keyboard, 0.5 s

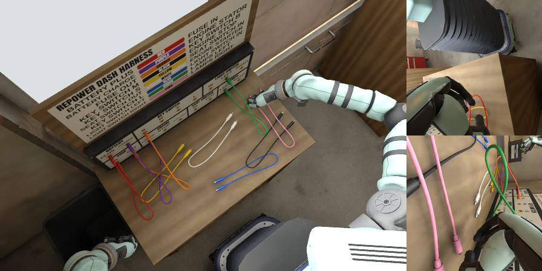R 176 1045 480, -33 80 50, -83 1 -56, 10, tips 14 23 90, 14 55 91, 5 36 63. L -236 930 4, -38 80 47, -91 -42 -2, 10, tips 14 -23 90, 14 -56 91, 5 -36 63. Base. Camera 1075, 0 95 31, 100 0 0

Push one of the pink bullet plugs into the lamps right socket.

R> d1 f24 s2 k1 j1
